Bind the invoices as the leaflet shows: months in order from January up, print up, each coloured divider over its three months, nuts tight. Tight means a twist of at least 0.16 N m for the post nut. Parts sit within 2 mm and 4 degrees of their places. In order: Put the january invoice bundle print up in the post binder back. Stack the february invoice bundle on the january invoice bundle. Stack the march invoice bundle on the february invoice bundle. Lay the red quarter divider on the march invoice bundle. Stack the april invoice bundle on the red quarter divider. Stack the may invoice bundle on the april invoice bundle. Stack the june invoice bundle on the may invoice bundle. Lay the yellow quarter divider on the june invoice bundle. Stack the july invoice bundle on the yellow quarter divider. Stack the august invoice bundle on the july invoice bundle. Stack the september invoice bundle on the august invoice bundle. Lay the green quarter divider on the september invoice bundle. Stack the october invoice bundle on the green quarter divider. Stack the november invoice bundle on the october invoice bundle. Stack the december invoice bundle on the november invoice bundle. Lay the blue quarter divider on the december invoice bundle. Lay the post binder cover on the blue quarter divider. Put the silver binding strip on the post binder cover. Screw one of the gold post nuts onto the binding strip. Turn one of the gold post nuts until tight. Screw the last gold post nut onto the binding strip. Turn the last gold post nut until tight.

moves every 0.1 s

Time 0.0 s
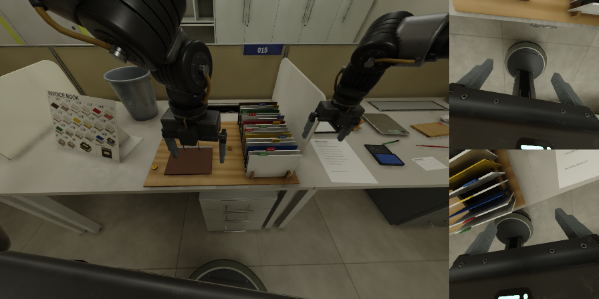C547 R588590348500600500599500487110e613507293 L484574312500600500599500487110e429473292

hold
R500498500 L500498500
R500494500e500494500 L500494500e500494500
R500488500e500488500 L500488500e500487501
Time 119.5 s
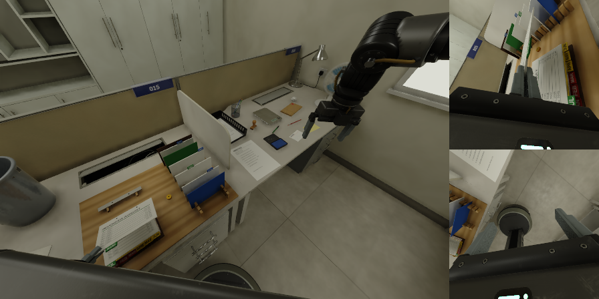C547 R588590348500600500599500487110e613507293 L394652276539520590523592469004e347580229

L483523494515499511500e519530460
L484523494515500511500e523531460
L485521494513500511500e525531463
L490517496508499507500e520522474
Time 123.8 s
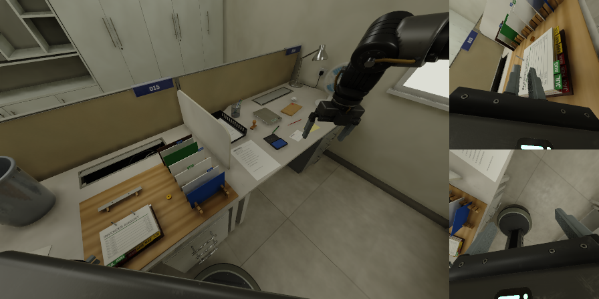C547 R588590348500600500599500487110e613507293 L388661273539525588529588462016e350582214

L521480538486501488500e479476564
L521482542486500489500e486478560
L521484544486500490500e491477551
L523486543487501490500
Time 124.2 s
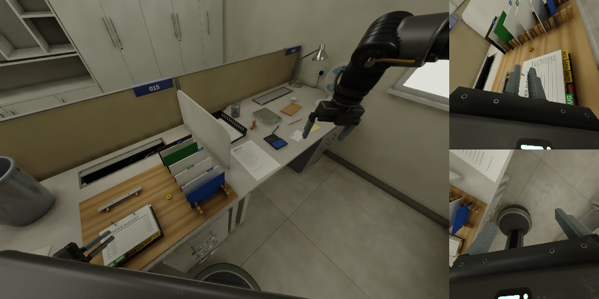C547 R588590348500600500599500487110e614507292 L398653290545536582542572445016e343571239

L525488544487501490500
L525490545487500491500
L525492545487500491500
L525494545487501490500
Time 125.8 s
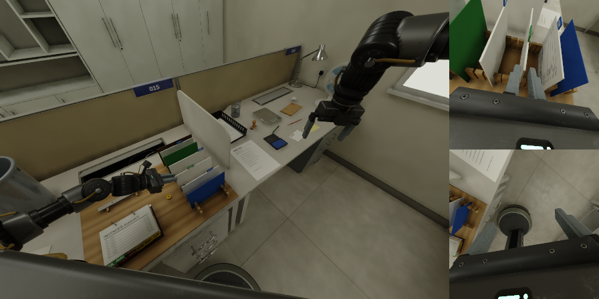C547 R588590348500600500599500487110e613507293 L442657352568553551560500420016e360603267

L509508507
L504503503
hold
hold
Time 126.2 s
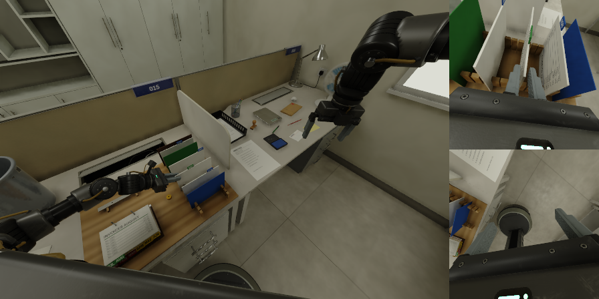C547 R588590348500600500599500487110e613507293 L444659354568553551560500420016e363606268

hold
L500500500500500500484
hold
hold
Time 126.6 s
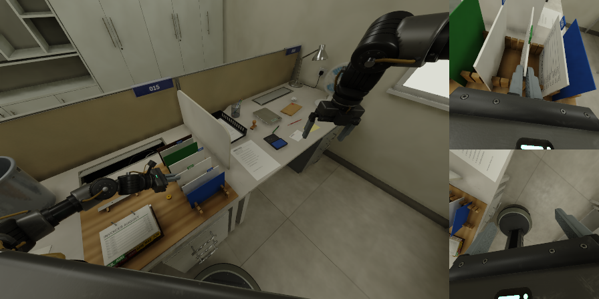C547 R588590348500600500599500487110e613507293 L444659354568553551560500420007e362606268

hold
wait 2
L499498499
L493492495
L486483490
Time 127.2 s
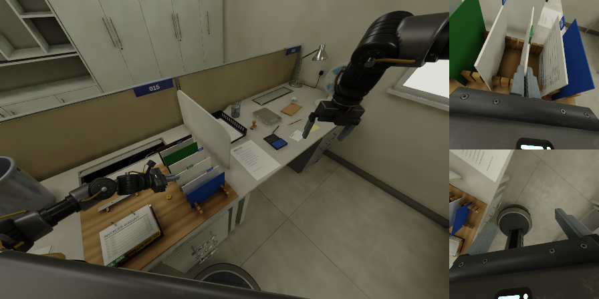C547 R588590348500600500599500487110e613507292 L443658353568553551560500420004e361605268

L480475484
L474470479
L469469476
L465469474
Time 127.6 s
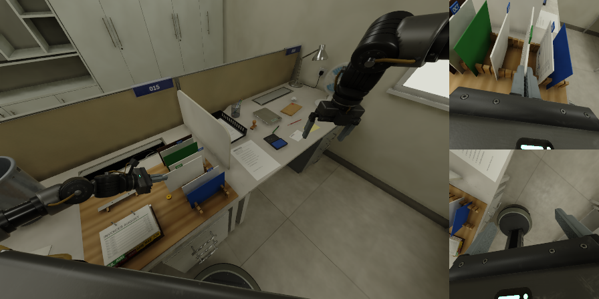C547 R588590348500600500599500487110e613507293 L432646345567553551560500420004e350588261

L463473472500500500500
L462478470
L462484469
L460489469
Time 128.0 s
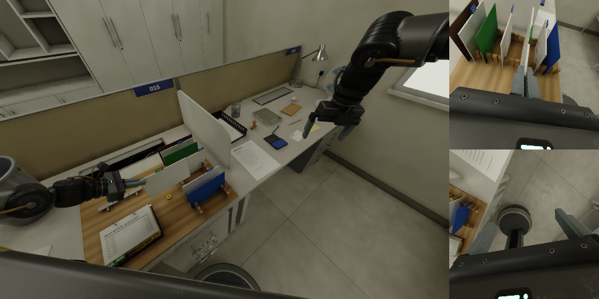C547 R588590348500600500599500487110e614507293 L415637332567553551560500420004e344552261

L458492469
L458495469502500501500
L467498472508500505500
L477500475513500509500
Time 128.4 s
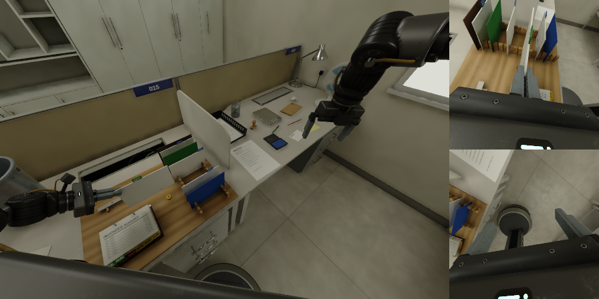C547 R588590348500600500599500487110e613507293 L399634319566553553560506420004e346536265

L484501476515500511500
L487501476516500512500
L489501475515500511500
L490503475515500511500
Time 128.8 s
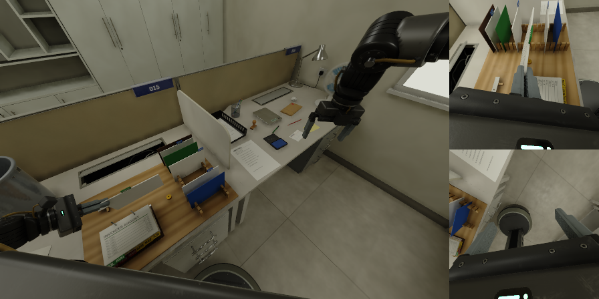C547 R588590348500600500599500487110e613507293 L392634309557550565556534425004e345537263

L492506474516500511500
L493509474516500511500
L494511474515500511500
L495512475515500511500
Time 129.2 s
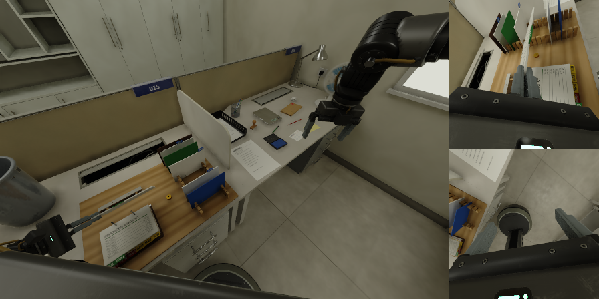C547 R588590348500600500599500487110e614507293 L389637298549543576548559435004e343549257

L497514475516500511500
L497514476515500511500
L498512480512500509500
L500510486509500507500
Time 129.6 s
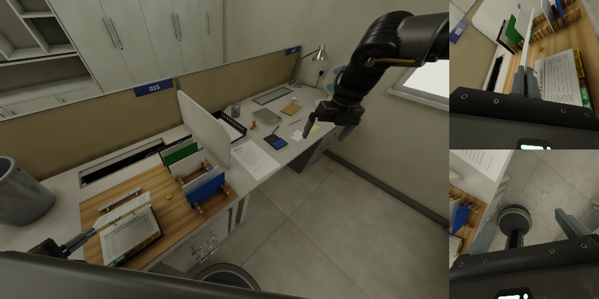C547 R588590348500600500599500487110e614507293 L387643288543533584537578450004e343565248

L500509489508500505500e502519479
L499509490508500505500e503518474
L498514485510500508500e505522466
L499518482514500510500e510530458
